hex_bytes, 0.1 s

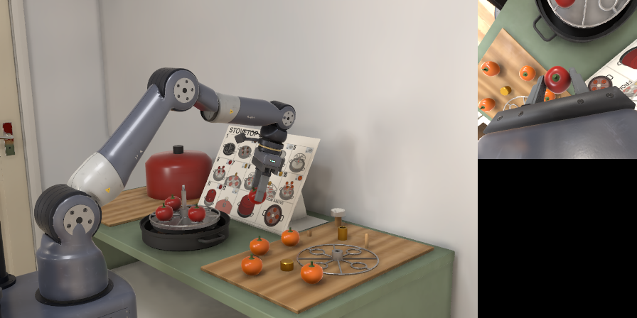R 36 420 1534, -29 95 -6, -21 -1 98, 48. Base. Camera 562, -1 20 98, 100 3 0

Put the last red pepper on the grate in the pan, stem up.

86288380E8887C45F9978800800800
